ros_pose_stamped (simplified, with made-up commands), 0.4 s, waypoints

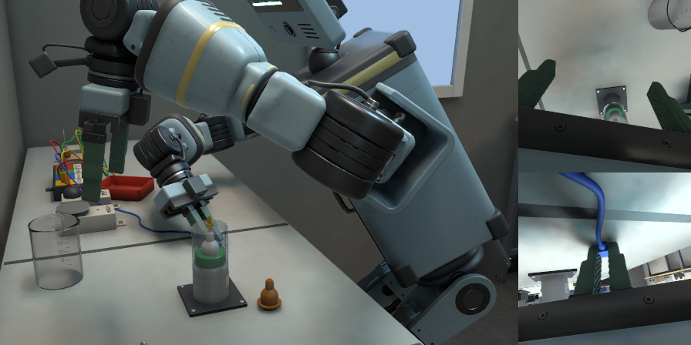R 365 225 880, -53 47 -71, -66 -75 0, 10. L 483 469 1075, 17 1 -99, 0 -100 -1, 110. Base. Camera 295 1112 1273, -2 -96 -29, -100 2 1
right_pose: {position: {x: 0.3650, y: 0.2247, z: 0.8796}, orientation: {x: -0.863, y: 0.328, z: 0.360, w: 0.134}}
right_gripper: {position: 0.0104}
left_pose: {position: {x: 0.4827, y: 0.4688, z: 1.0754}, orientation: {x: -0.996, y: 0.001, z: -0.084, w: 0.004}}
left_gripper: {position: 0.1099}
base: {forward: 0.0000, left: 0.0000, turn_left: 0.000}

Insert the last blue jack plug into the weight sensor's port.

right_pose: {position: {x: 0.3753, y: 0.2190, z: 0.9233}, orientation: {x: -0.906, y: 0.283, z: 0.287, w: 0.132}}
right_gripper: {position: 0.0000}
left_pose: {position: {x: 0.4829, y: 0.4689, z: 1.0753}, orientation: {x: -0.996, y: 0.001, z: -0.084, w: 0.004}}
base: {forward: 0.0001, left: 0.0001, turn_left: 0.000}
